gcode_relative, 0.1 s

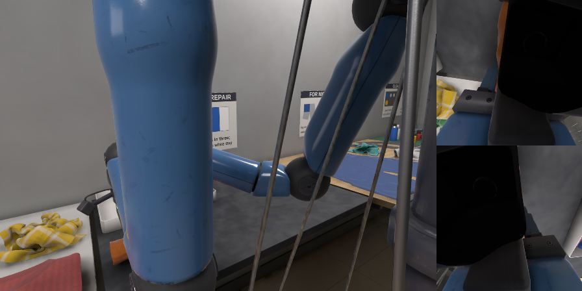R 396 98 45, 2 0 -100, 100 -2 2, 48. L 398 213 46, 2 0 -100, -100 1 -2, 46. Base. Camera -148 290 388, 84 -51 -20, -52 -85 -4

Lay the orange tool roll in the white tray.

T1 G91 G1 X2.0 Y-1.0 Z2.0 A0.0 B0.0 C0.0 S45.3
T2 G91 G1 X1.9 Y-1.0 Z2.0 A0.0 B-0.5 C0.1 S45.6
